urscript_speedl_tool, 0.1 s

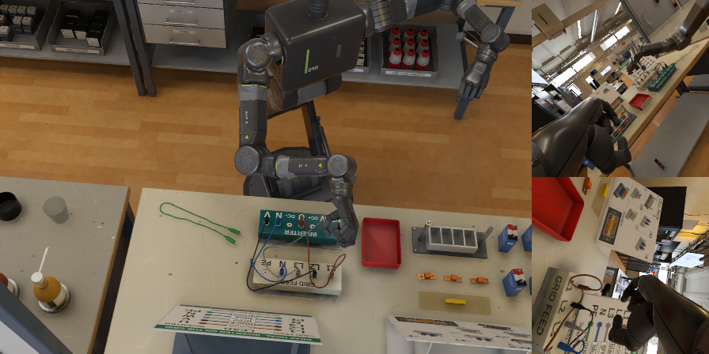R 204 1527 732, -57 58 -59, 72 0 -70, 14, tips 18 27 106, 17 68 108, 6 43 74, -10 40 66, -22 39 60. L 642 1465 1211, -21 91 -36, 46 42 78, 10, tips 17 -29 106, 18 -65 107, 7 -43 74, -10 -40 66, -21 -39 59. Base. Camera 1716, 1 85 53, 100 -1 0

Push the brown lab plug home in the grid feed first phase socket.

speedl(in_tool([0.062, 0.128, 0.027, 0.33, -0.49, 0.17]), a=5) # right
rq_move(219) # right
set_thumb([0.000, 0.000, 0.000]) # right
set_index([0.000, 0.000, 0.000]) # right
set_middle([0.000, 0.000, 0.000]) # right
set_ring([0.000, 0.000, 0.000]) # right
set_little([0.000, 0.000, 0.000]) # right
speedl(in_tool([-0.003, -0.001, 0.002, 0.00, 0.00, 0.00]), a=5) # left
rq_move(227) # left
set_thumb([0.000, 0.000, 0.000]) # left
set_index([0.000, 0.000, 0.000]) # left
set_middle([0.000, 0.000, 0.000]) # left
set_ring([0.000, 0.000, 0.000]) # left
set_little([0.000, 0.000, 0.000]) # left
set_base([0.000, 0.000, 0.00])
